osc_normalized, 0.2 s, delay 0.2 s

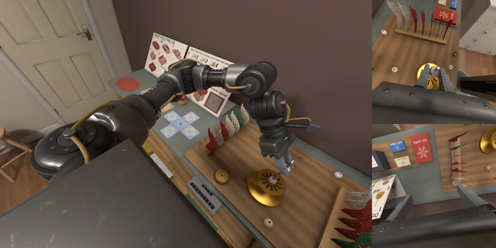R 564 -386 348, 0 0 -100, 0 100 0, 110. L 470 -7 185, -3 -64 -77, -100 5 0, 23. Base. Camera 106 58 594, 48 50 -72, 72 -69 0

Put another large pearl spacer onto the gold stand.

[0.000, 0.000, 0.000, 0.000, 0.000, 0.000, -1.00, -0.002, 0.002, -0.105, 0.000, 0.000, 0.000, 0.99, 0.000, 0.000, 0.000]
